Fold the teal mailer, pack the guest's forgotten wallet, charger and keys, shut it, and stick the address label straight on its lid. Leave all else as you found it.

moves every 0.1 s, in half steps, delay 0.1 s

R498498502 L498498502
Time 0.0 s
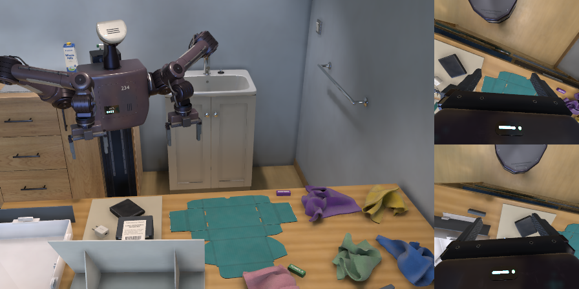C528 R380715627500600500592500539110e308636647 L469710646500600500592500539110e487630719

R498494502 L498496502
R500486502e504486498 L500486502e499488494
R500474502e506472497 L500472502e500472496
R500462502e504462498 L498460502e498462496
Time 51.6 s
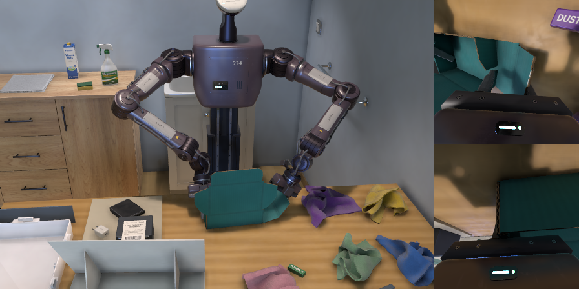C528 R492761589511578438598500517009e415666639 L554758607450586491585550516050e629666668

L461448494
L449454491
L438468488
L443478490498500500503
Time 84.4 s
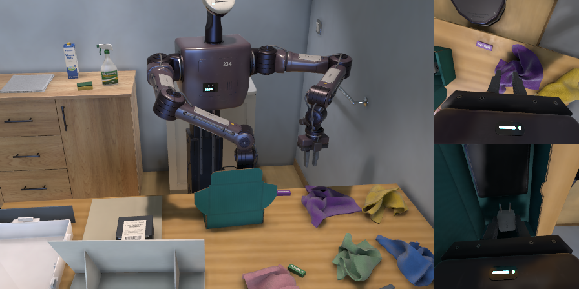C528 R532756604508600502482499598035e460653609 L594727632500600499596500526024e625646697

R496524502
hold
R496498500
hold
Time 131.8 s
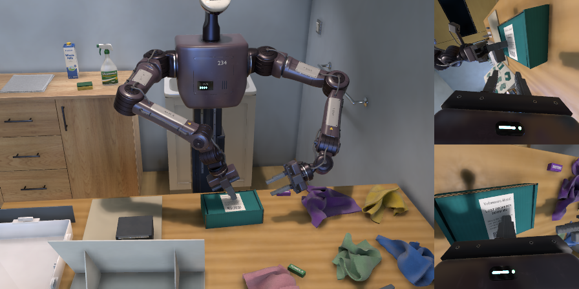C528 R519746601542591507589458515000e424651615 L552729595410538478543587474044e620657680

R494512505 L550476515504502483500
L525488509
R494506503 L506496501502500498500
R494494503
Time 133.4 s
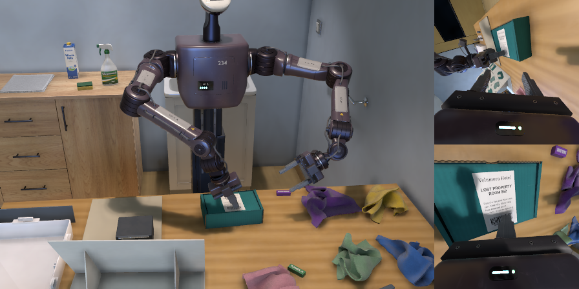C528 R521746591542591507589458515000e429651614 L564724598415549481552582477069e623651683

R439430496500500500540e449456507
R421444490500500500540e437462513
R408460488500500500540e436474523
R406466486502500500540e434480525
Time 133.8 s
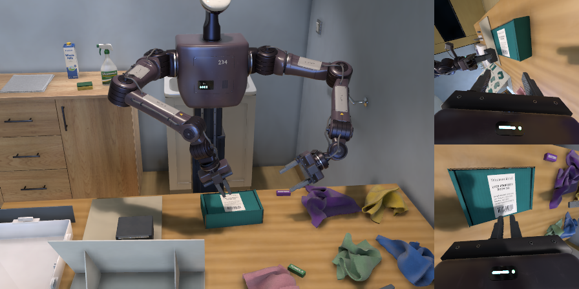C528 R509732589542591507589458515020e417642617 L564724598415549481552582477069e623650683

R410466485500500500535e440474526
R423474490
R441478494
R468488497
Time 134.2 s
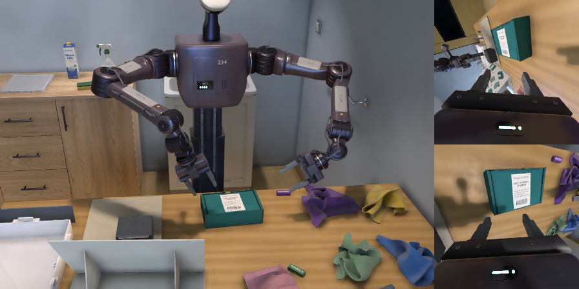C528 R490725586542591507589458515070e403637623 L564724598415549481552582477069e623650683

R490496501
R498500502
hold
hold
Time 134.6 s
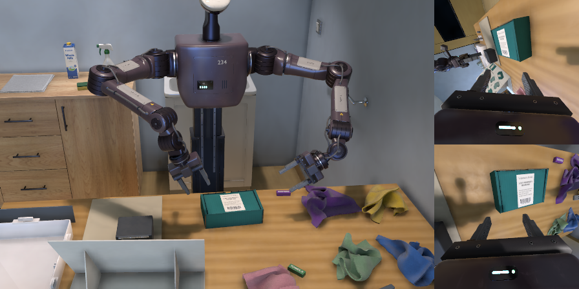C528 R486724585542591507589458515070e400637625 L564724598415549481552582477069e623650683

hold
hold
hold
hold
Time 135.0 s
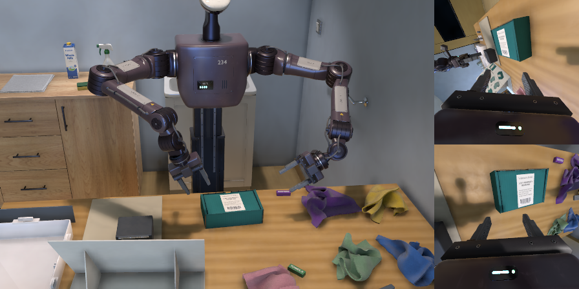C528 R486724585541591507589458515070e400637625 L564724598415549481552582477069e623650683

hold
hold
L498498502
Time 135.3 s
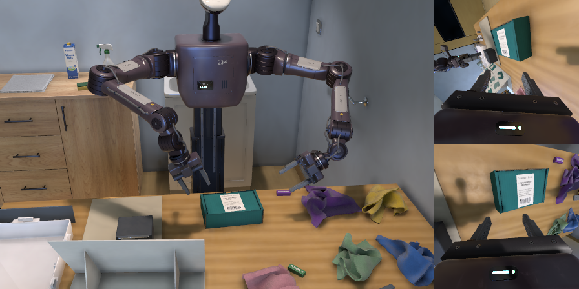C528 R486724585541591507589458515070e400637625 L564724598415549481552582477069e623650683

done
